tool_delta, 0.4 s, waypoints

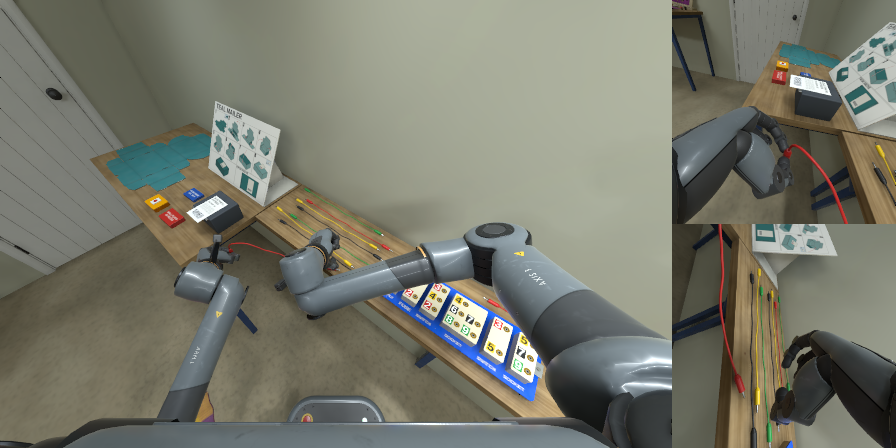R -7 541 372, 49 84 22, -19 -15 97, 16, tips 17 24 107, 26 69 108, 6 44 75, -13 40 67. L -316 565 388, 33 70 63, 94 -16 -32, 0, tips 17 -34 108, 25 -55 110, 6 -46 62, -14 -44 55. Base. Head 0 48. Camera 625, 0 74 67, 100 0 0

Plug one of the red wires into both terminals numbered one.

R500500500500500500501t500500500i500500500m500500500r500500500 L500500500500500500501t503487493i499514490m500501501r500500501 B500500500
